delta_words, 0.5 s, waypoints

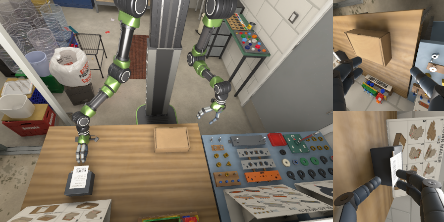R -365 972 282, 8 38 -92, 4 -93 -37, 28, tips 0 -23 145, 12 22 147, -12 22 147. L 363 867 540, -47 80 -37, 88 46 -11, 91, tips 0 51 146, 12 -58 147, -12 -58 147. Base. Camera 1853, 10 82 56, 99 -12 0

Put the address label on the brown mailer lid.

R right 6 down 3 near 40 tipaway 0 open 1t500500500i500500500m500499500 L right 0 close 1t500500500i500500500m500501500 B500500500
